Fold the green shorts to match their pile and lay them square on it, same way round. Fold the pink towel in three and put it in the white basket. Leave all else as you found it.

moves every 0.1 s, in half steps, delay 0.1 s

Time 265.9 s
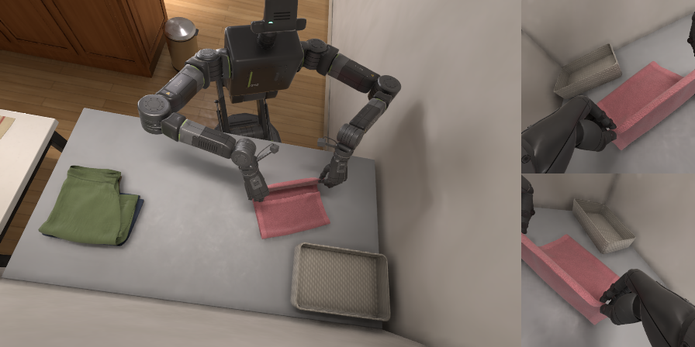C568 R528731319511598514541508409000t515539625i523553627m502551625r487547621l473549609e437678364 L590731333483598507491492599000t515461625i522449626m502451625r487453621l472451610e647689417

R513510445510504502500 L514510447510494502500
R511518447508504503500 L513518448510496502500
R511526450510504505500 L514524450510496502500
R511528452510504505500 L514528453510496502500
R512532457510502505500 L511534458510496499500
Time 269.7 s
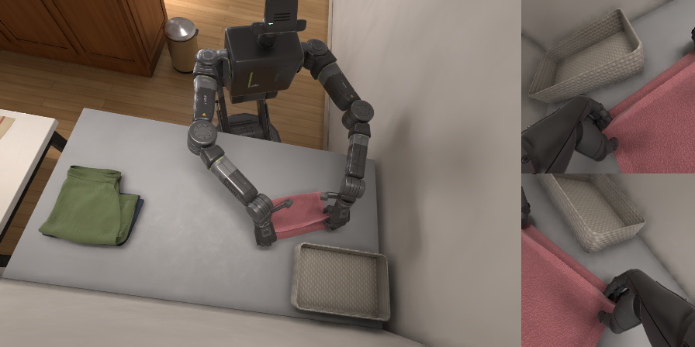C568 R536753286503597525534522409028t515526624i521568625m504568625r488566621l473568609e472693354 L599753302486597520484478596029t515475624i520432625m504431625r488434621l472431610e619698392

R500498500493500501500l500502500 L499496499492500497500
R500498500493500501500i500499500 L499496499495500497500m500501500
R500498500494500500500 L500498500
L500498503499500499500
hold
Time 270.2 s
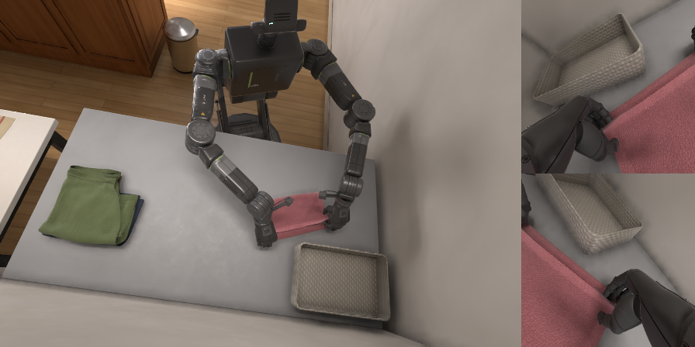C568 R537753285502598519534517408027t515526624i521568625m504568625r488568621l473570609e471692354 L599753301489598516483482597027t515474624i521433625m504433625r487432621l472430610e621698393

L500498503t500499500
hold
R500492500t500494500i500506500m500506500r500506500l500506500 L500492500t500506500i500493500m500493500r500493500l500493500
R499484499t500489500i500511500m500511500r500512500l500512500 L500486500t500513500i500488500m500487500r500488500l500488500
R499476496t500486500i500514500m500513500r500513500l501511500 L501476499t500514500i500487500m500487500r500487500l500487500
R500470494i500509500r500509500 L502470496
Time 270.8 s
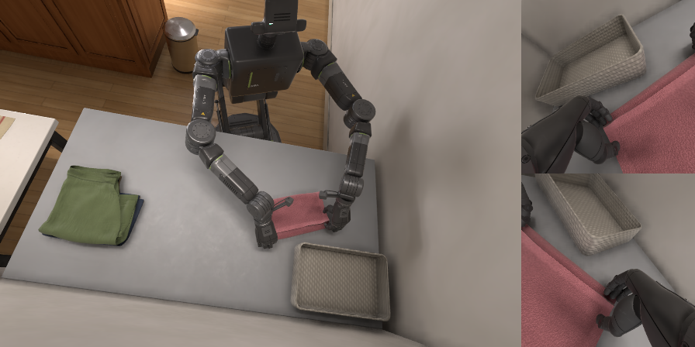C568 R537751285502598519534517408043t515518624i521576625m504576625r488576622l473579609e471692354 L599752300489598516483483597044t515482624i521423625m504423625r487423621l472421610e621698393

R503472495t500495500l500505500 L502470493
R506480497499500501500 L499480493499500499500m500499500
R507490499496498501500 L493490493497500497500
R508494500496494501500 L488496492497500497500
R511498503496492501500 L481496493496500496500
